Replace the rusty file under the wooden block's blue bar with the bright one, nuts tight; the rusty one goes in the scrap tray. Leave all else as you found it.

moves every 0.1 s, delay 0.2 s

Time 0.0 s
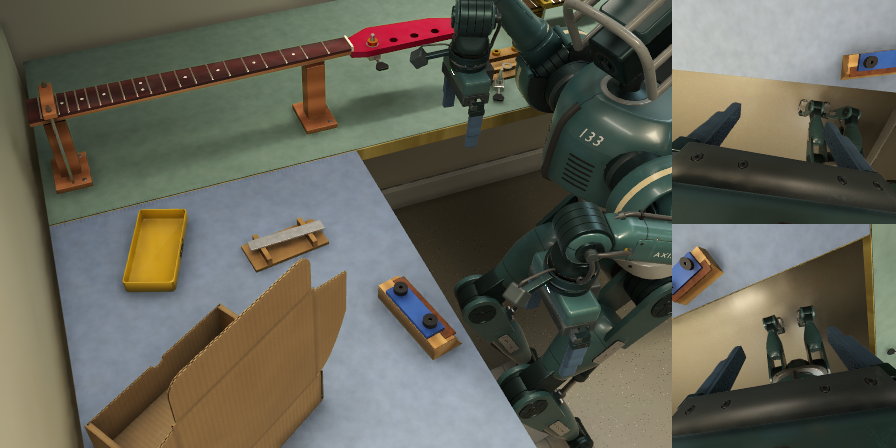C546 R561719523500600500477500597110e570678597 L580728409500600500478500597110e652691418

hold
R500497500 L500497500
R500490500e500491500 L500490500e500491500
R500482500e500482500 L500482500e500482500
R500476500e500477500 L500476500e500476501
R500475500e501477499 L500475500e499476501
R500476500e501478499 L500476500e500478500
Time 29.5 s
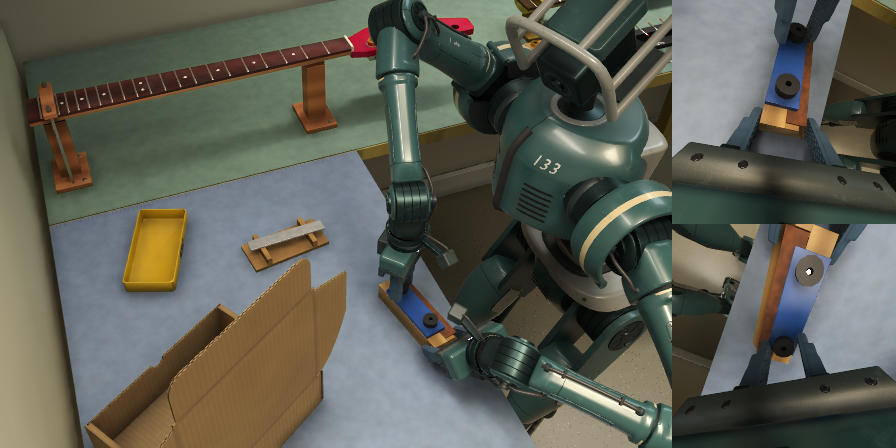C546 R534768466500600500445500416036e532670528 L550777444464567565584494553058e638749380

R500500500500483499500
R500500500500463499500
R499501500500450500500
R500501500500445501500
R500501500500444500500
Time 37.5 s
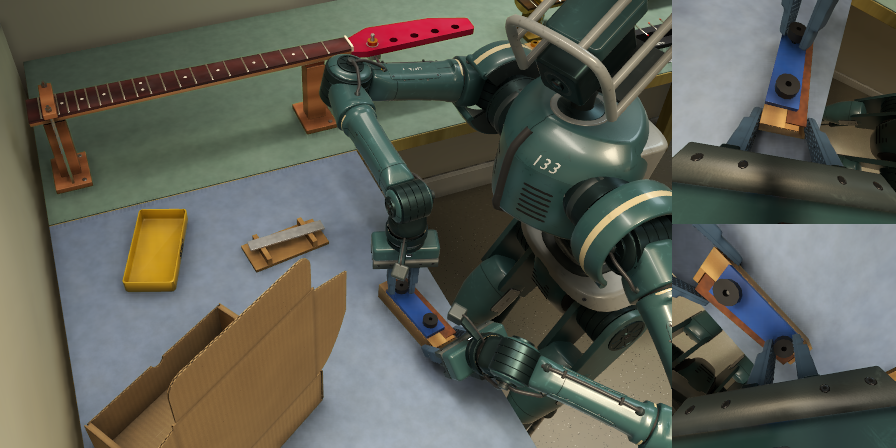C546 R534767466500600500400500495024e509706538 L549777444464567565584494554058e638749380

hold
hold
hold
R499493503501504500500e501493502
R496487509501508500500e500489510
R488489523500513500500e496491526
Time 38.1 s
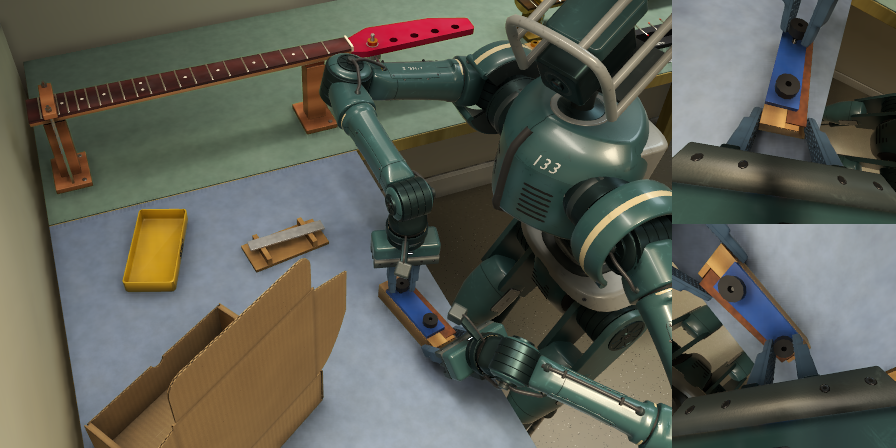C546 R534766466500600500400500490024e509705538 L549777444463567565584494554058e638749380

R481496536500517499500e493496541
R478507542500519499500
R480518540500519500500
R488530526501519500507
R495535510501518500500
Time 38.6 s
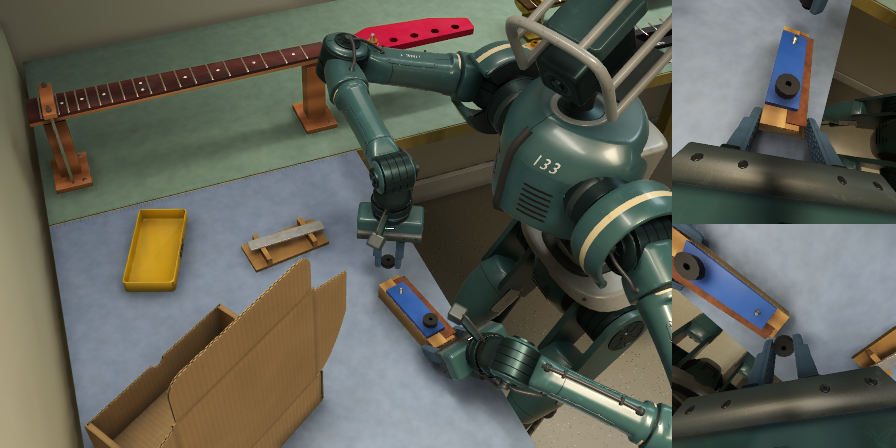C546 R527763480500600500401500515024e508703553 L549777444463567565584494554058e638749380

R499530501501513500500
R500521499500508500515
R500511500
hold
hold
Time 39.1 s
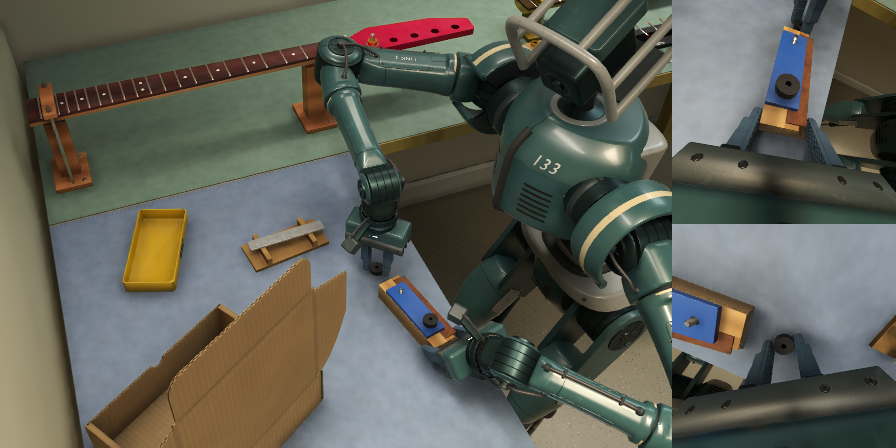C546 R524777486500600500409500541033e506710558 L549777444463567565584494554058e638749380

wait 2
R500498499
R501496499
R502496498
R503496498
hold
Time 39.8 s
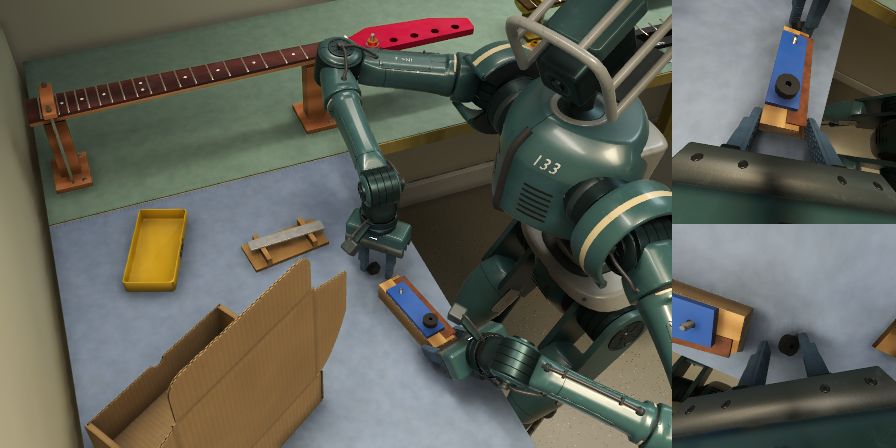C546 R524778486500600500409500541039e506710558 L549777444463567565584494554058e638749380

hold
hold
R500491500500501500500
R500480499500503500500
R502465495500510501500e504478498
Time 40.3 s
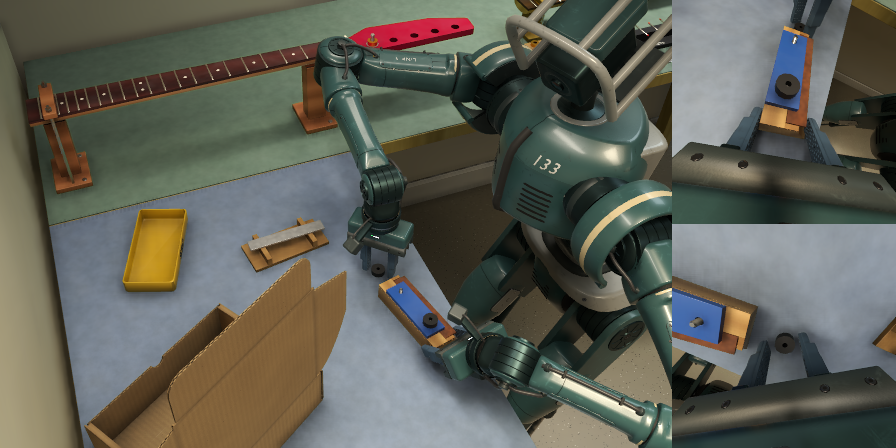C546 R525777486500600500409500541039e506709558 L549777444463567565584494554058e638749380

R506458488500516500500e506473491
R514466473500520500500
R522482459500520500500
R527493450500520500500
R528498448500520500500
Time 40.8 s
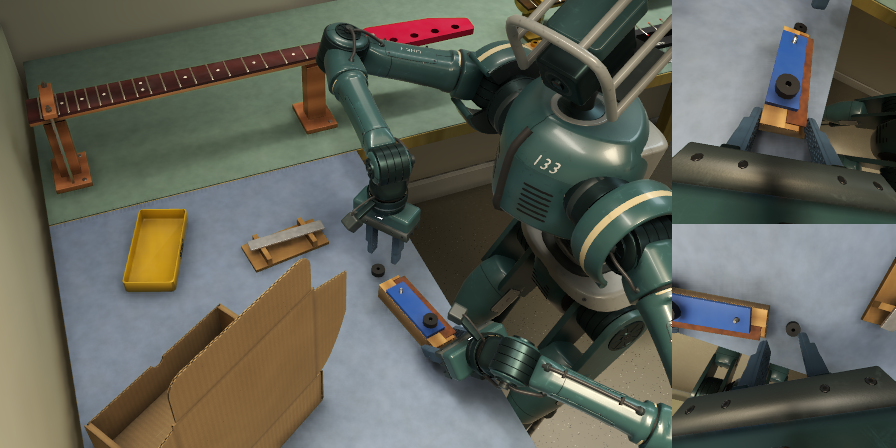C546 R528761480500600500419500559039e508700553 L549777444463567565584494554058e638749380

R527500449500520500500
R524500453499520500500e522494453
R519500463499521500500e520495464
R513501475499521500500
R506501488499523500500
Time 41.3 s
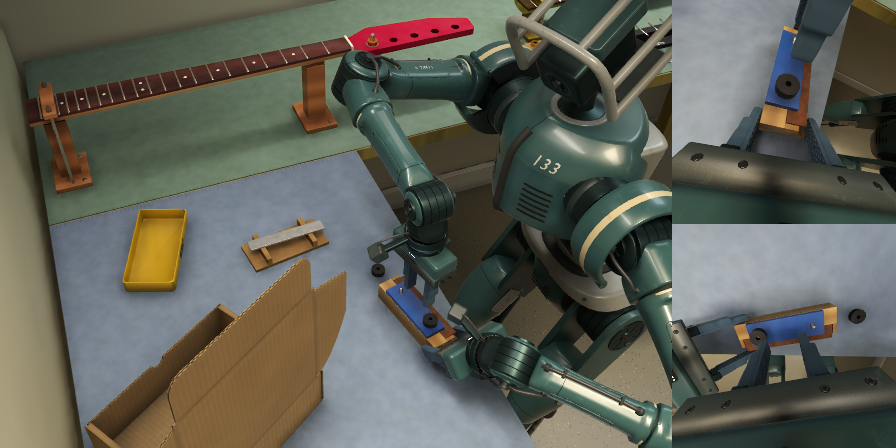C546 R542759454500600501446500584039e517697525 L549777444463567565584494554058e638749380

R501500496500527500500
R499500500500537500500
R499500500500547500500
R500500500500553500500
R500500500500554500500e507485500
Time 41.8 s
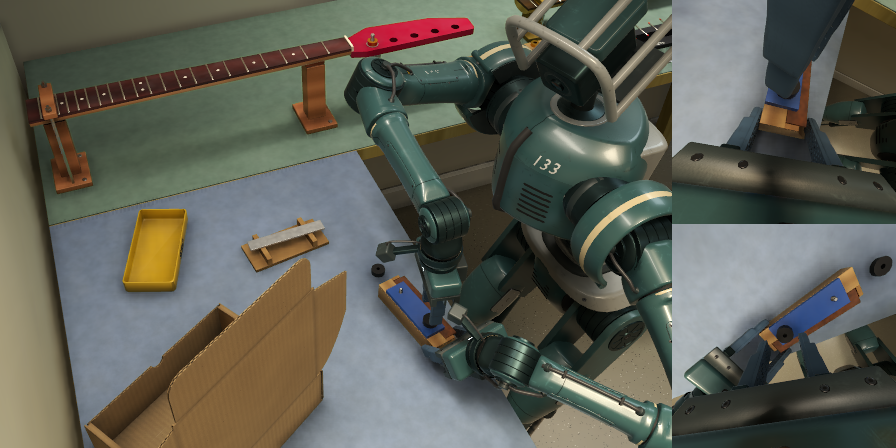C546 R545759448500600500492500600039e521695519 L549777444463567565584494554058e638749380

R500500500499554500500
R500499500500554500500
R500500500500554500500
R499500499500554500500
R500500500500554500500
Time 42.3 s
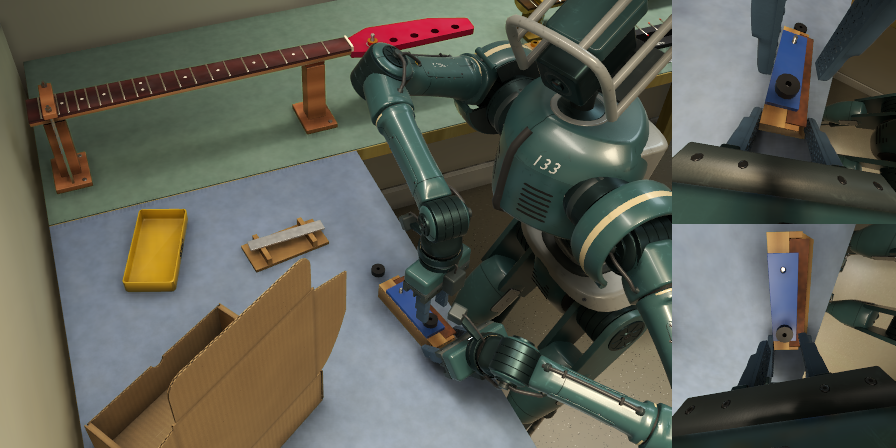C546 R546759448500600500578500563039e524688519 L549777444463567565584494554058e638749380

R500500500500554500500e512484499
R500500500500554500500
R500499499500554500500
R500499499500554500500
R500500500500554500500
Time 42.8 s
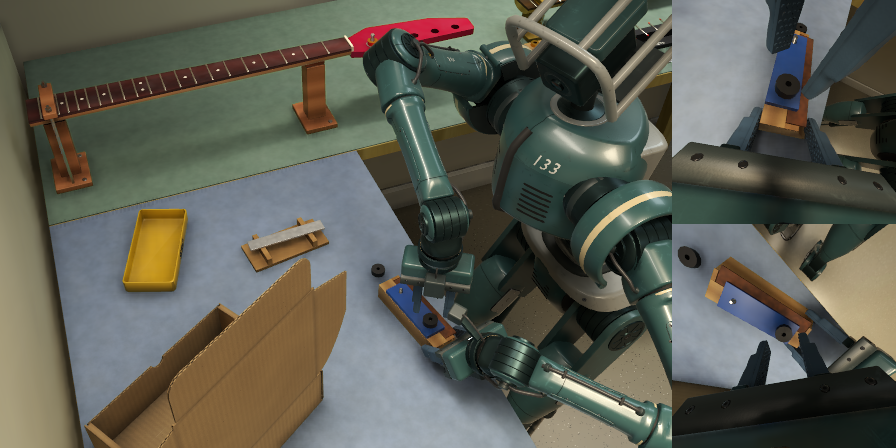C546 R545759448500600500598500479039e530681518 L549777444463567565584494554058e638749380

R499500500500555500500
R500500500500554500500e518485496
R500500499500554500500e512490498
R500500500500553500500e504496499
R499500500500554500500e501499500
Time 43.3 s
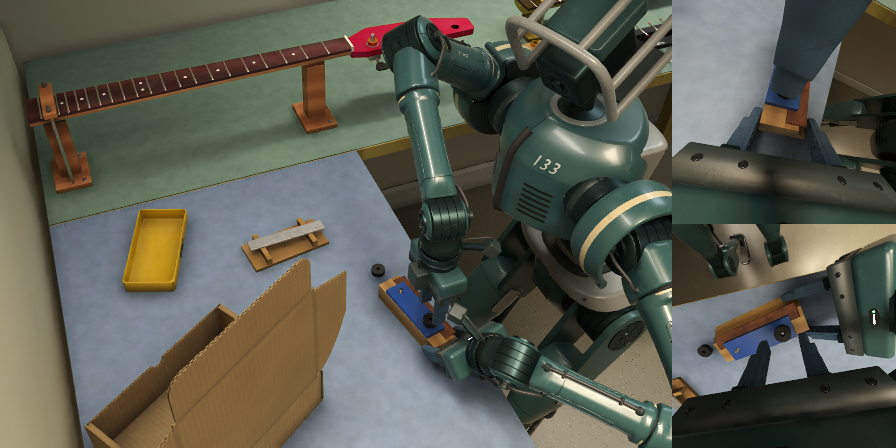C546 R545759448500600500537500407039e538673516 L549777444463567565584494554058e638749380

R500500500500553500500e501499501
R500500500500543500500
R500500500500532499500
R500500499500517500500
R500500499500506500500
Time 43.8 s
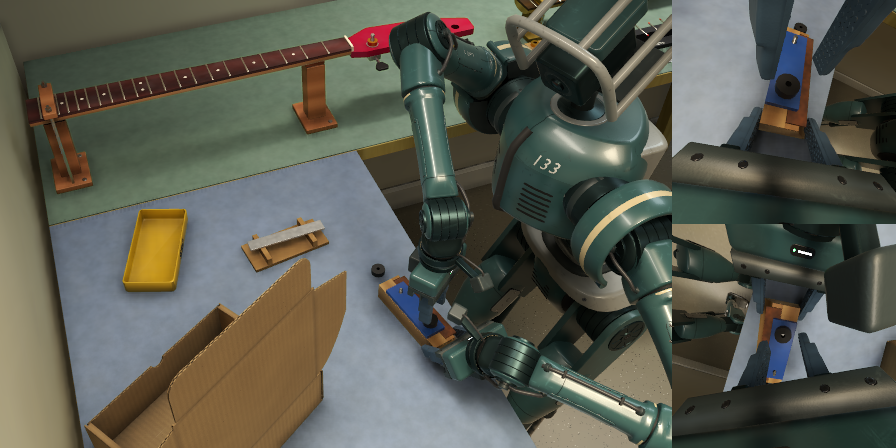C546 R545759448500600500441500420039e540672516 L549777444463567565584494554058e638749380

R500500500
hold
hold
hold
R500506501500506500497
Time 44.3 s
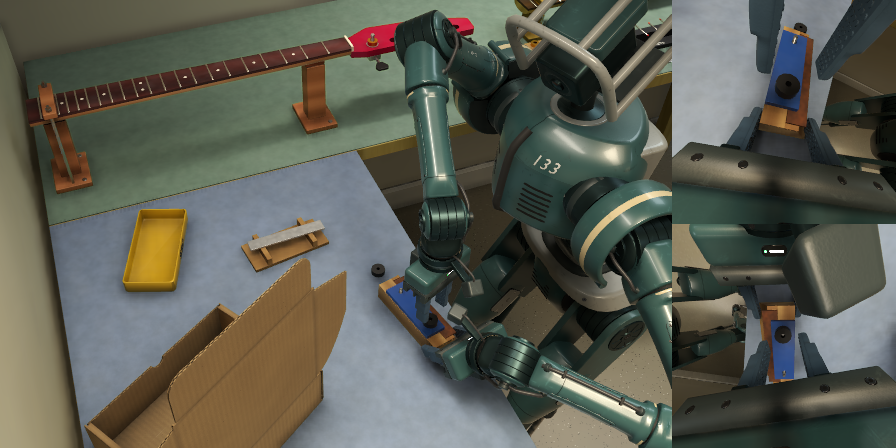C546 R545759448500600500429500430039e541671515 L549777444463567565584494554058e638749380

R500511501500512500500
R500516501500514500500
R500517501500515500500
R500516500500515500500
R500512500500514500500
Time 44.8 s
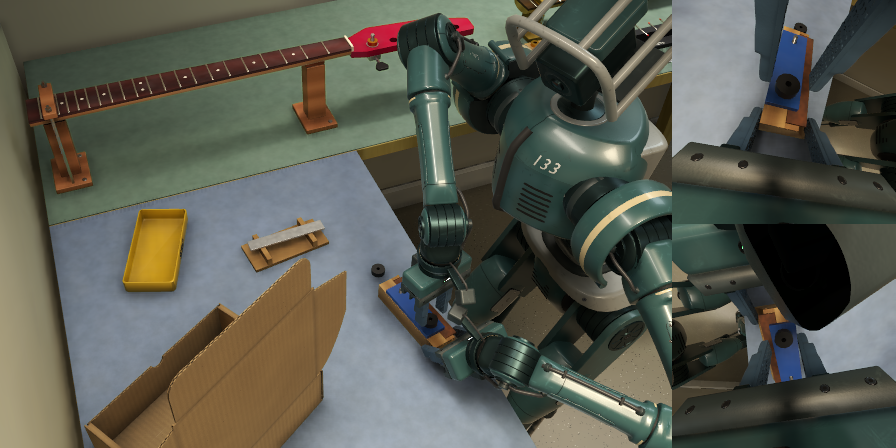C546 R545764448500600500418500442036e542671514 L549777444463567565584494554058e638749380

R500507500500508500500
hold
hold
R500500500500500500483
hold
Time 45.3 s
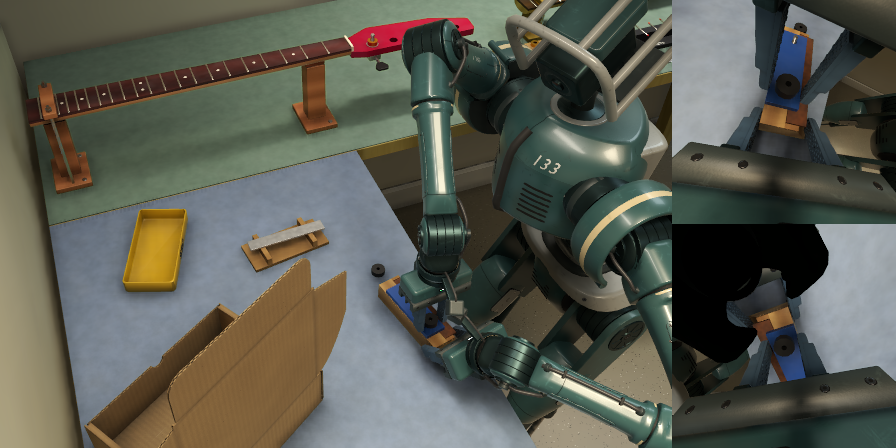C546 R546768448500600500410500456036e544672512 L549777444463567565584494554058e638749380

hold
hold
hold
R500500500500500500493
hold
R500500500500500500504
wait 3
R500500500500489500490
R500500500500476500500
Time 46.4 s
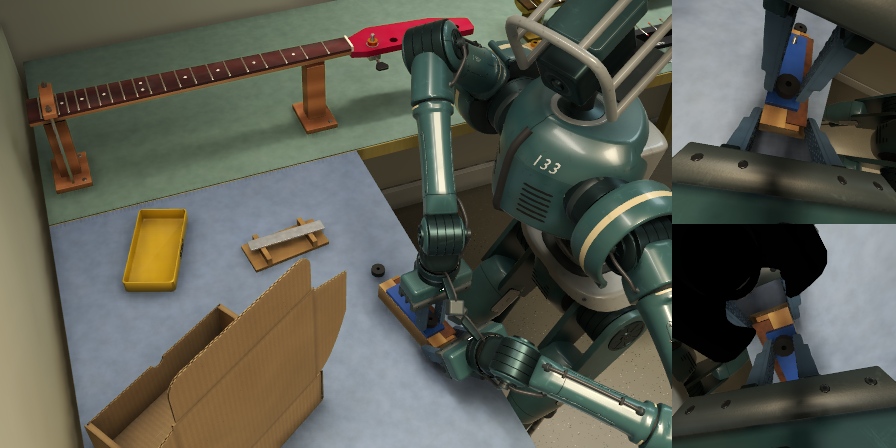C546 R545768448500600500410500456025e544672512 L549777444463567565584494554058e638749380

R500501500500461500500e477514507
R500501500500451500500
R500501500500447500500
R500501500500445500500
R500501500500445499500
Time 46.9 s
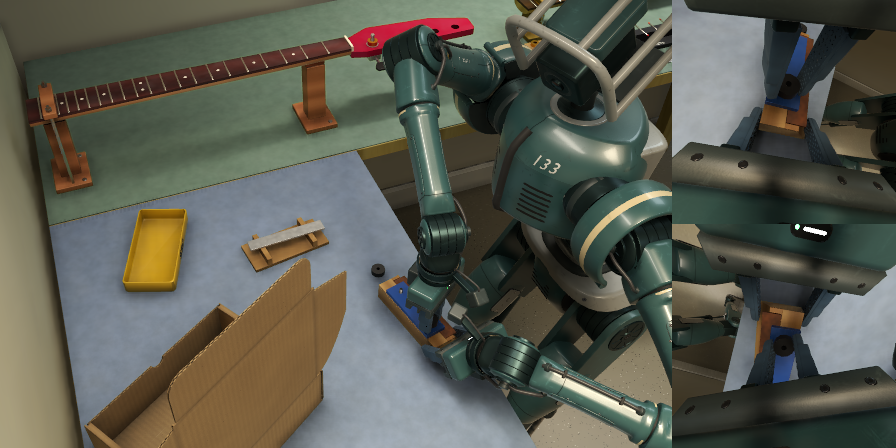C546 R545768448499600500443500418025e537677514 L549777444463567565584494554057e639748380

R500501500500445499500
R500501500500445499500
R500501501500446500500
R500501501500445499500
R500501501500445499500
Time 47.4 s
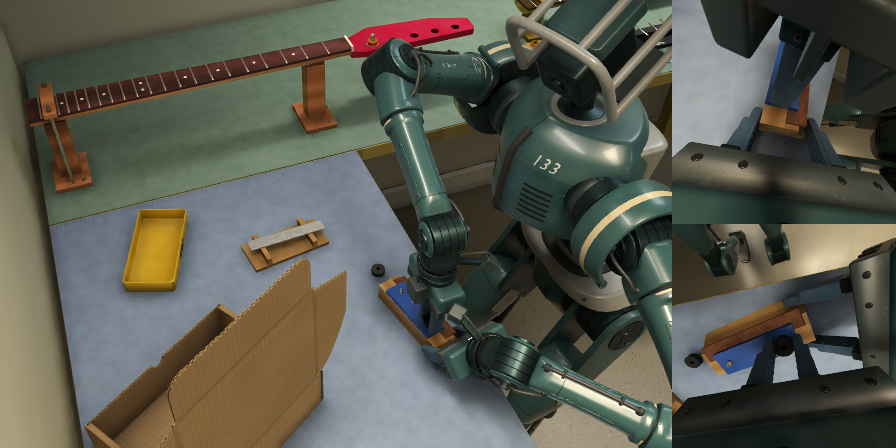C546 R545768448499600501547501412025e529685516 L549777444463567565584494554057e638749380

R500501501500445499500
R500501501500445499500
R500501501500445499500
R500502501500445499500
R500502501500445499500
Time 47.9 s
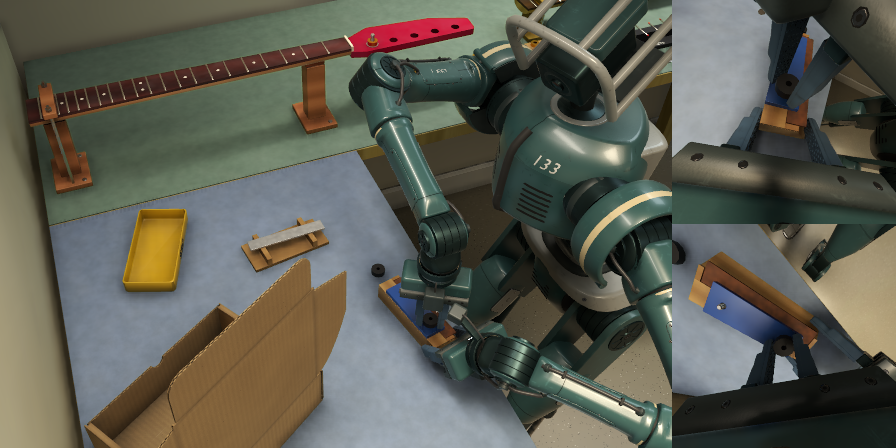C546 R545768448499600500600501491025e523692517 L549777444463567565584494554057e638749380

R500502501500445499500
R500502501500445499500
R500502501501445500500e497507501
R500502501501445500500
R500502501501445500500
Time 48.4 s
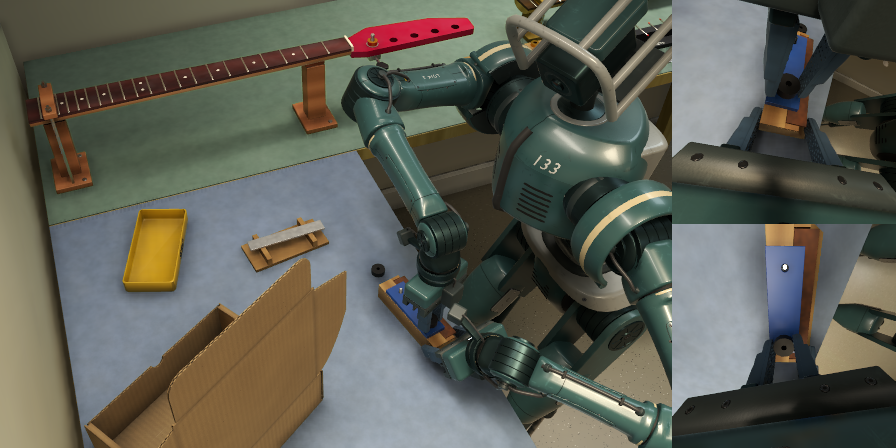C546 R545768448500600499562501579025e520699518 L549777444463567565584494554057e638749380

R500502501501445500500
R500502501501445500500
R500502501501445500500
R500502501501447500500
R500502501501456500500
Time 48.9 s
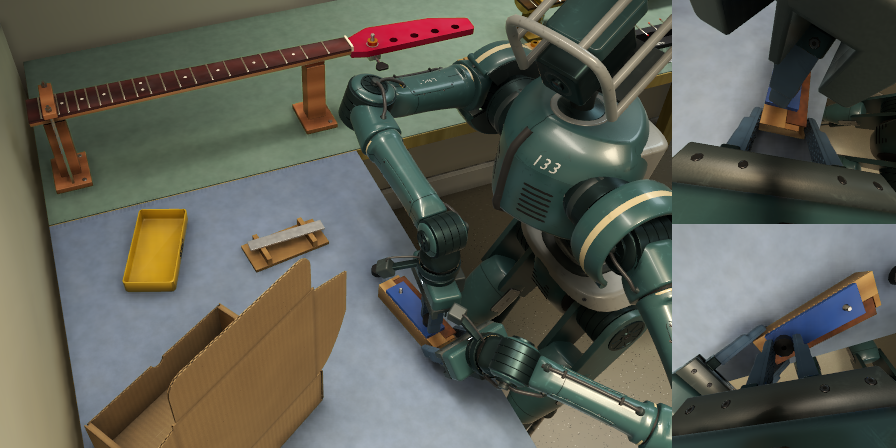C546 R545767448500600499468500595025e518703518 L549777444463567565584494554057e638749380

R500502501500468500500
R500502501500482500500
hold
hold
hold
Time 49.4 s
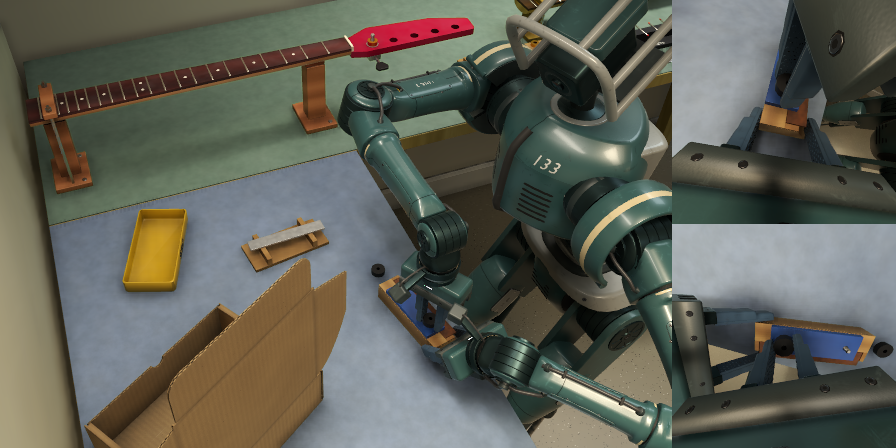C546 R545767448500600499420500560025e517706518 L549777444463567565584494554057e638749380

R500502501501511500511
R500502501501525500500
R500502501500539500500e502492500
R500500499500550500500
R500500499500555500500
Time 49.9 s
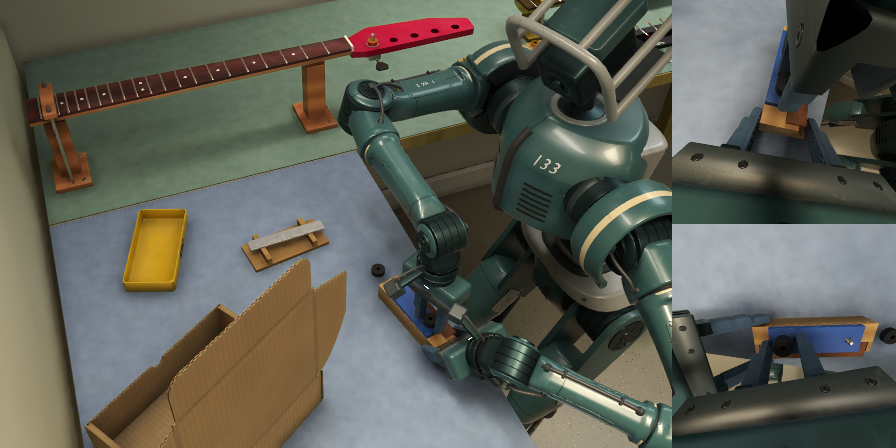C546 R545768449500600500436500577036e518706518 L549777444463567565584494554057e638749380

R500500499500556500500
R500500500499556500500
R500500500499556500500
R500500500500556500500e504488500
R500500500500555499500
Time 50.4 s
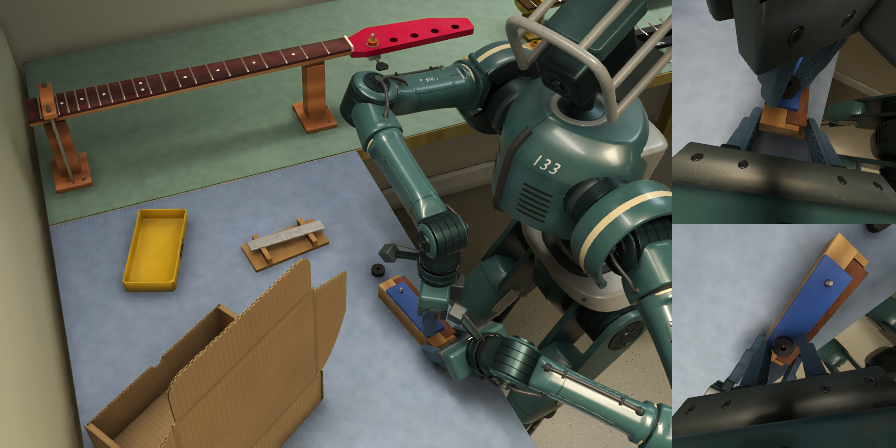C546 R546768448500600500529500596036e519702518 L549777444463567565584494554057e638749380

R499500500500556500500
R499500500500556500500
R500500499500556500500
R500500499500555500500
R500500500500555500500e507486499
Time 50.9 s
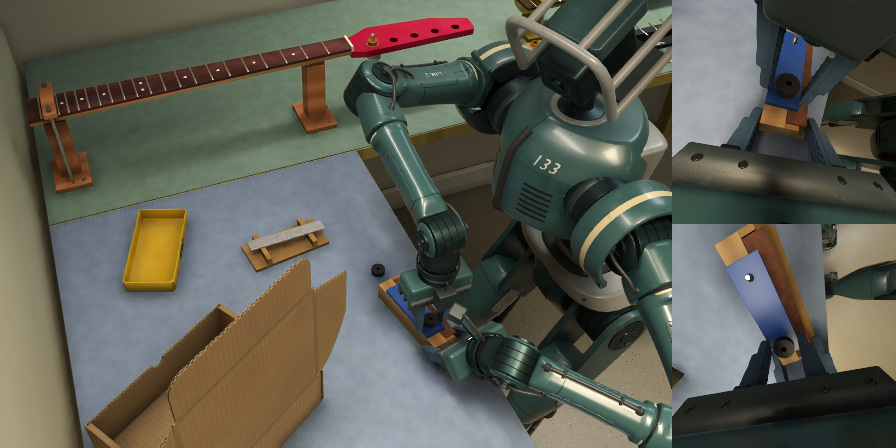C546 R545768448500600500593500536036e521696518 L549777444463567565584494554057e638749380

R500500500500556500500
R500500500500556500500
R500500500500556500500
R500499499500556500500
R500500499500556500500e512484497
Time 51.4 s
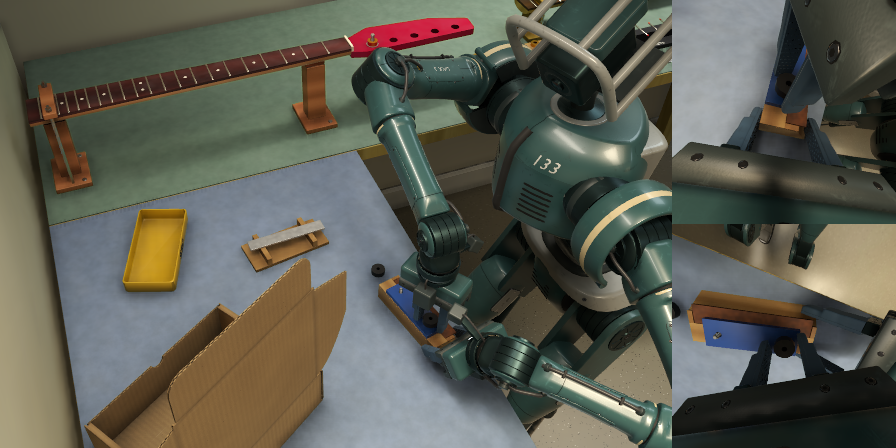C546 R546768448500600500574500433036e525690517 L549777444463567565584494554057e638749380

R499500500500556500500
R500500500500553500500
R500500500500544500500
R500500500500530500486
R499500500500507500500
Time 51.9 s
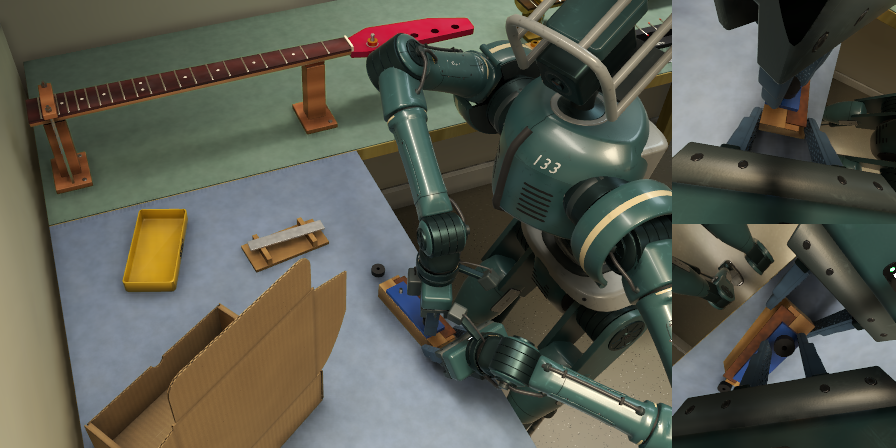C546 R546768448500600500485500401036e531682515 L549777444463567565584494554057e638748380

R500500500500483500500
R500500500500463500500
R500500500500451500500
R500501500500445500497
R500501500500444500500
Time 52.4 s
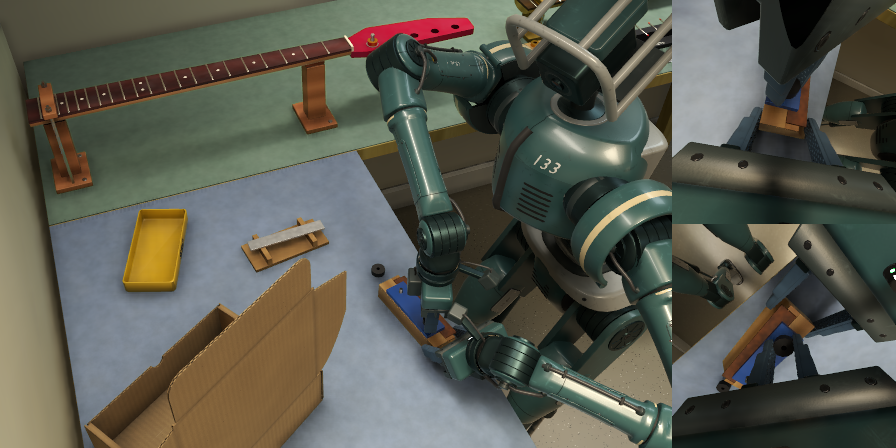C546 R545768448499600500503500400024e530682516 L549777444463567565584494554057e639748380

R500501500500445500500
R500501500500444500500
R500501501500445499500
R500501501500444499500
R500501501500445500500e494510502
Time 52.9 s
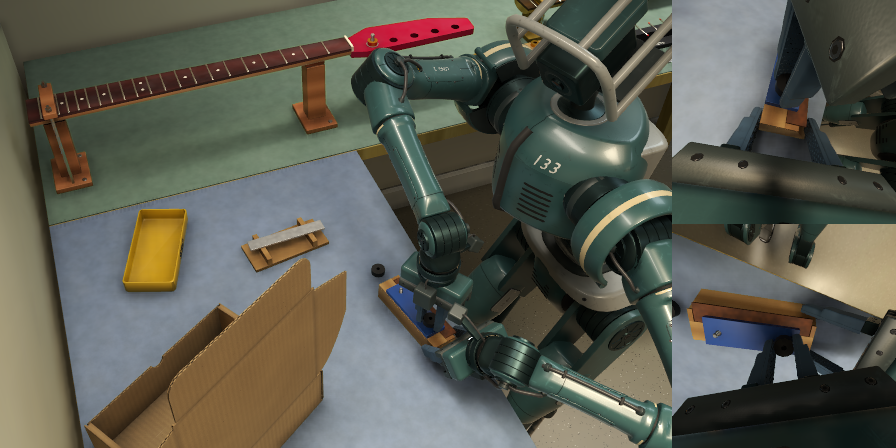C546 R545768448499600500586501450024e524690517 L549777444463567565584494554057e638748380

R500501501500444500500
R500501501500444500500
R500501501500444500500
R500501501500444500500
R500501501501444500500
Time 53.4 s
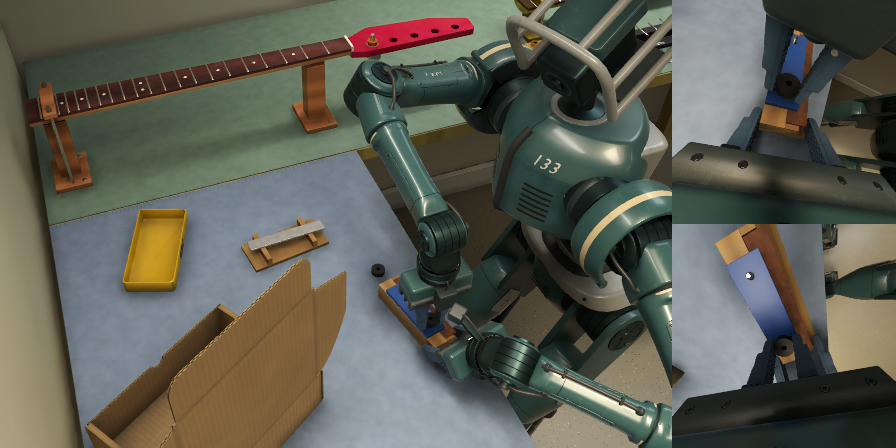C546 R545768448500600500593501537024e521696518 L549777444463567565584494554057e638749380

R500501501501445500500
R500501501500445500500
R500501501500444500500
R500501500501444500500e498507501
R500501500501445500500
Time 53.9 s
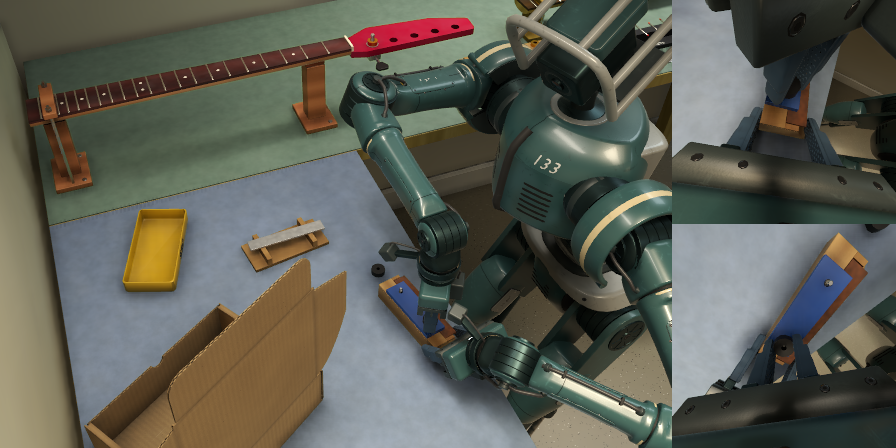C546 R546767448499600499509501600024e519702518 L549777444463567565584494554057e638748380

R500501500501444500500
R500501500500444500500
R500501500500444500500
R500501500500444500500
R500501500501446500500
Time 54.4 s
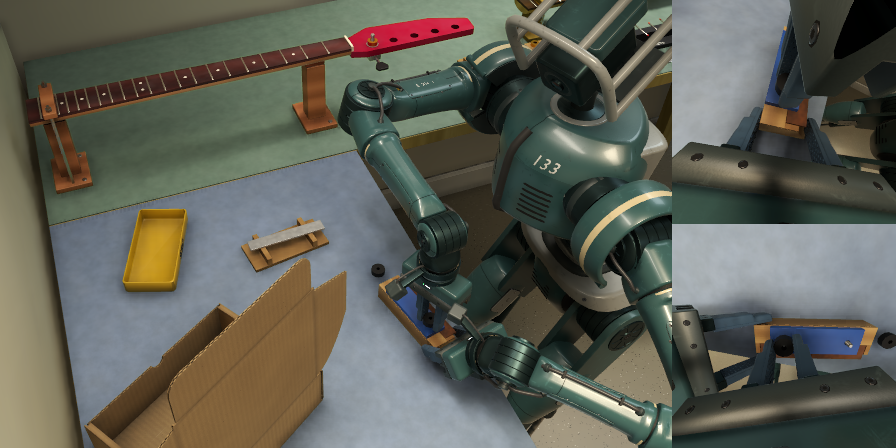C546 R545767448500600499421500561024e518706518 L549777444463567565584494554057e638749380

R500501500501456500500
R500501500500468500500
R500501500500482500500
hold
hold
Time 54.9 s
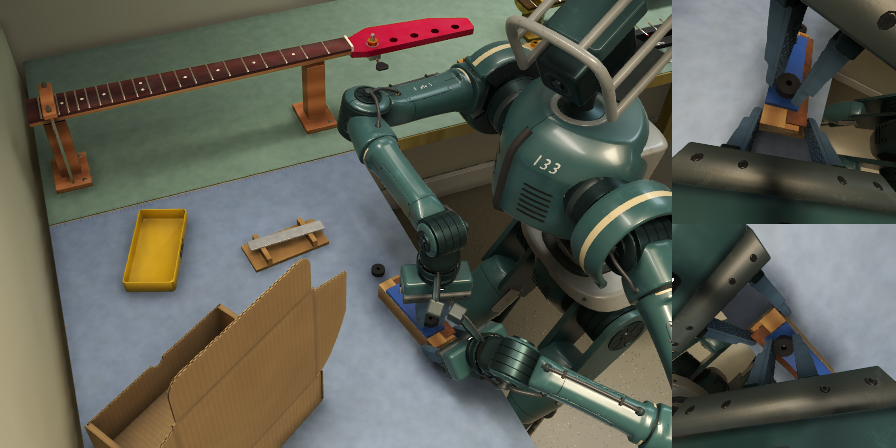C546 R545767448500600500401499488024e517709518 L549777444463567565584494554057e638749380

hold
R500501500500512499512e501496499
R500501500500525499500
R500501500500539500500
R500500500500549500500
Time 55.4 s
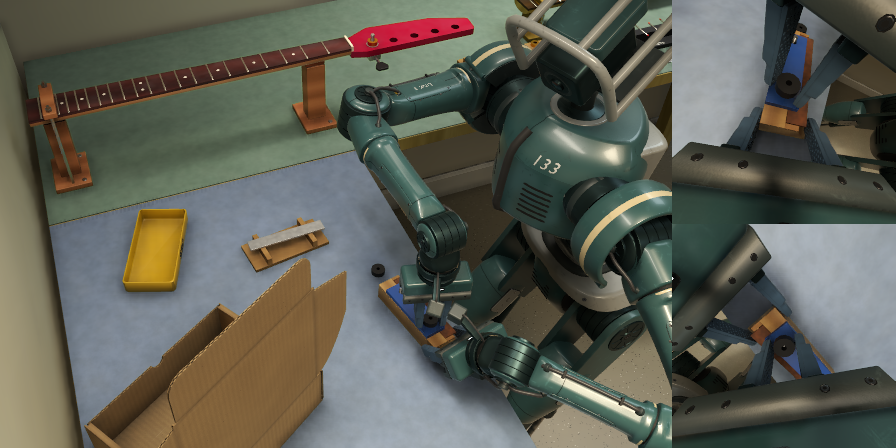C546 R545768448500600500400500496034e517709518 L549777444463567565584494554057e638749380

R500500499500554500500
R500500500500556500500
R500500500500556500500
R500500500500556500500
R500500499500556500500e503489500
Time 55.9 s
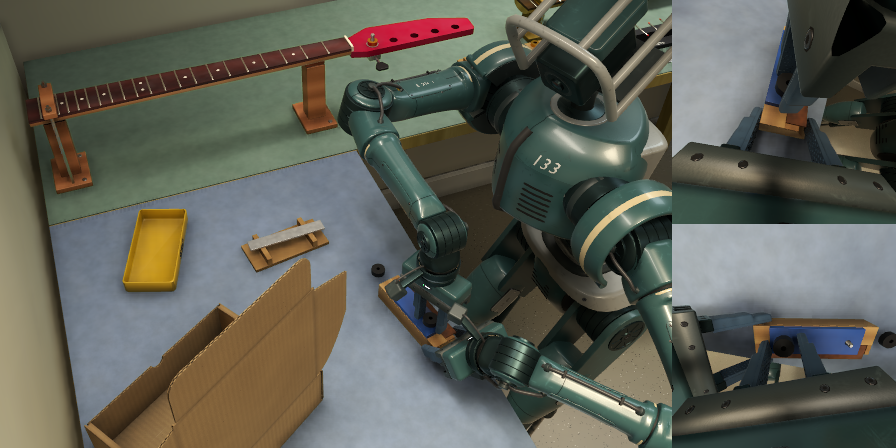C546 R546768449500600500435500576036e518706518 L549777444463567565584494554057e638749380

R500500499500555500500
R499500500500555500500
R499500500500555500500
R500500500500556500500
R500500499500556500500
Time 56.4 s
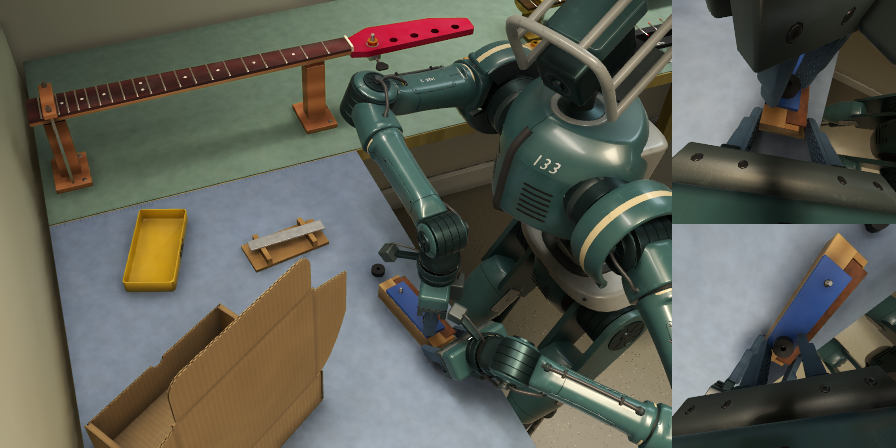C546 R545768448500600500529500596036e519702518 L549777444463567565584494554057e638749380

R500500500500556500500
R500499500499556500500e505487500
R500500500499555500500
R500500500500556500500
R500500500500556499500
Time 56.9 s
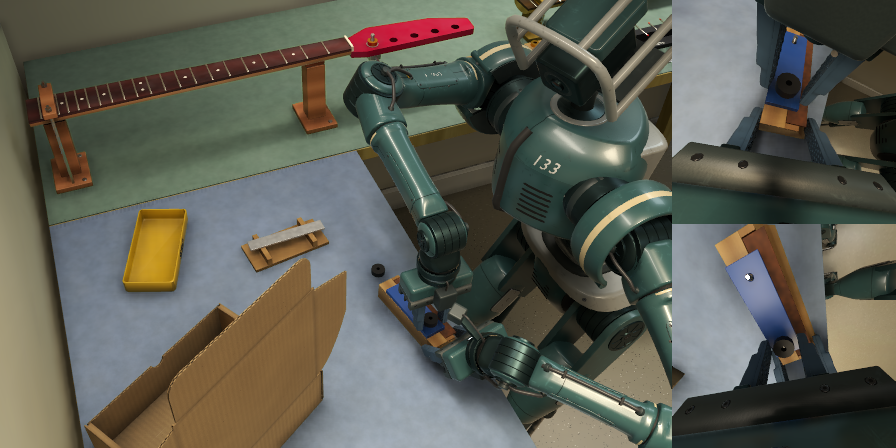C546 R545768448500600500596500526036e521697518 L549777444463567565584494554057e638749380

R500500499500556500500
R500500500500555500500e509485498
R500500499500555500500
R499500500500555500500
R499500500500555500500
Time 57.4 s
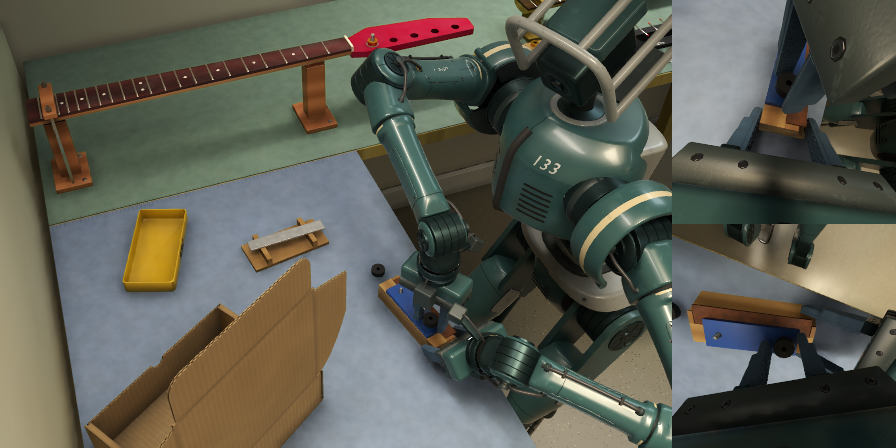C546 R546768448500600500574500433036e524690517 L549777444463567565584494554057e638749380

R500500500500556500500
R500500499500553500500
R500499499500544500500
R500499500500531500486
R500500500500506500500
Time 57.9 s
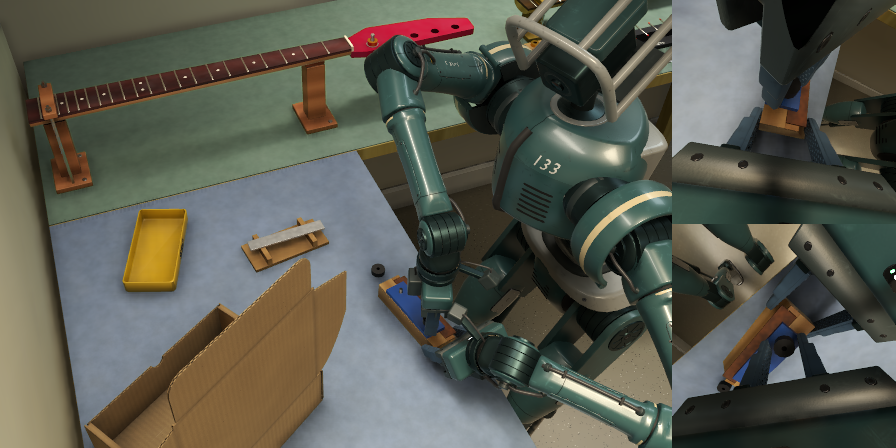C546 R545768448500600500486500401036e530683516 L549777444463567565584494554057e638749380

R499501500500483500500
R499501500500463500500
R500501500500451500500
R500501500500445500496
R500501500500444500500e490512503
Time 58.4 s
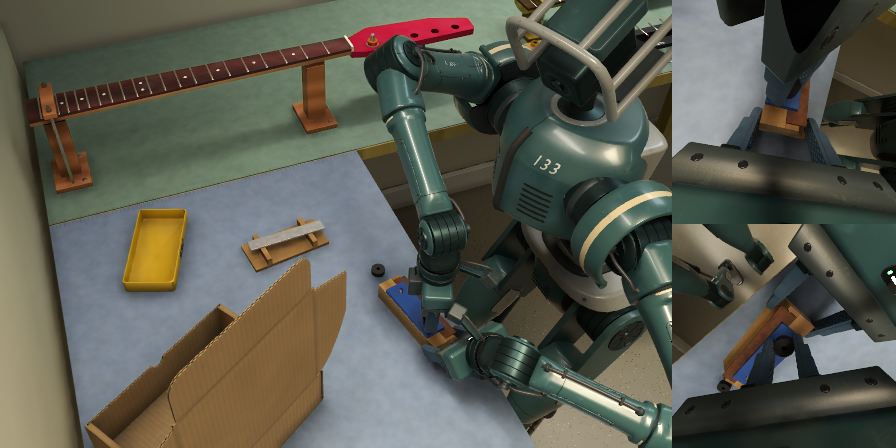C546 R546767448500600500494500400025e530683516 L549777444463567565584494554057e638749380

R500501500500444500500
R500501500500444500500
R500501500500444500500
R500501500500444499500
R500501500500444499500
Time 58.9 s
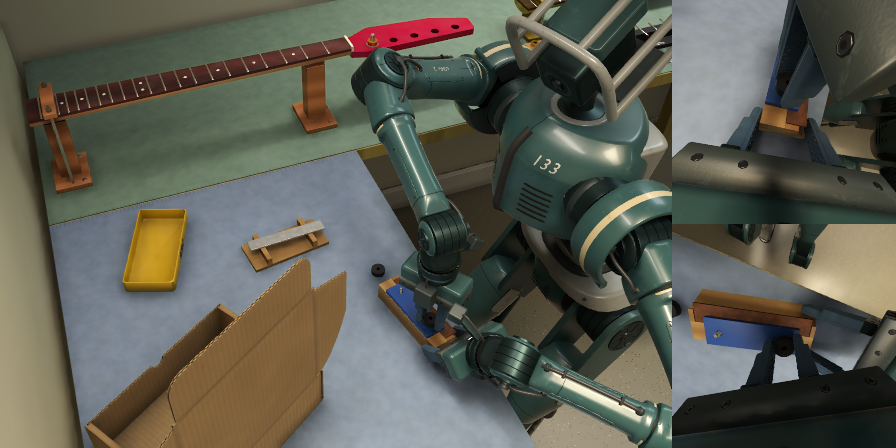C546 R546767448499600500586501450025e524690517 L549777444463567565584494554057e638749380

R500501500500444500500
R500501500500444500500
R500502500500444500500
R500502500500444500500e497509499
R500502500500445500500
